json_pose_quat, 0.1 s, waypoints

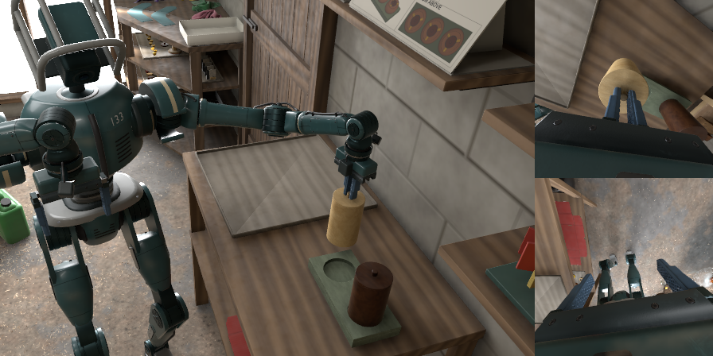R 397 -126 357, 0 0 -100, 0 -100 0, 110. L 487 548 221, -1 1 -100, 100 0 -1, 13. Base. Camera 1235 -253 1024, -66 47 -58, 55 83 4
{"right": {"position": [0.397, -0.126, 0.357], "rotation": [0.001, 1.000, 0.000, 0.000], "gripper": 0.110}, "left": {"position": [0.487, 0.548, 0.221], "rotation": [0.007, -0.707, -0.707, 0.001], "gripper": 0.013}, "base": [0.000, 0.000, 0.000]}

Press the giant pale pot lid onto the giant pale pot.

{"right": {"position": [0.397, -0.126, 0.356], "rotation": [0.000, 1.000, 0.000, 0.000]}, "left": {"position": [0.531, 0.511, 0.229], "rotation": [0.010, -0.705, -0.709, 0.000], "gripper": 0.000}}
